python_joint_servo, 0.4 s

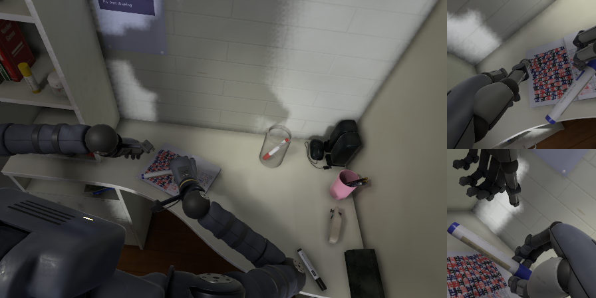R joints 27 40 -47 135 6 -64 47, 490 -75 151, 46 21 -86, 80 33 51, 12, tips 15 33 124, 24 60 125, 6 60 125, -10 43 56, -22 42 51. L joints 87 32 -84 118 64 -91 85, 466 51 184, -19 -4 -98, -98 1 19, 0, tips 64 -96 80, 23 -80 105, 5 -84 111, -13 -79 106, -31 -69 92. Torso joints 629. Camera -19 -201 957, 61 -2 -79, 8 -99 9
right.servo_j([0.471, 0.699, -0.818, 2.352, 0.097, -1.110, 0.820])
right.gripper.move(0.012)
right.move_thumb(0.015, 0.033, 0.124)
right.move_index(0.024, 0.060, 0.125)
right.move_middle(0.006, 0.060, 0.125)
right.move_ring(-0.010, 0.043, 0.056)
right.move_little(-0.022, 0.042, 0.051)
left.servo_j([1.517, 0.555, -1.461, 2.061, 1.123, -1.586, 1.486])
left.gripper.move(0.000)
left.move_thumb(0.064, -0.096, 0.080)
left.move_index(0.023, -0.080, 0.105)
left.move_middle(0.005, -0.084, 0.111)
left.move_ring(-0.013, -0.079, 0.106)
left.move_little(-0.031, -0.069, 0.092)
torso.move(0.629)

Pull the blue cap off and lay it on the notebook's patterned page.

right.servo_j([0.581, 0.840, -0.879, 2.241, 0.449, -0.725, 0.609])
right.gripper.move(0.000)
right.move_thumb(0.014, 0.042, 0.122)
right.move_index(0.023, 0.056, 0.124)
right.move_middle(0.006, 0.056, 0.124)
right.move_little(-0.021, 0.041, 0.052)
left.servo_j([1.458, 0.716, -1.452, 2.219, 1.026, -1.379, 1.266])
left.move_thumb(0.065, -0.096, 0.080)
left.move_middle(0.004, -0.084, 0.111)
left.move_little(-0.032, -0.069, 0.092)
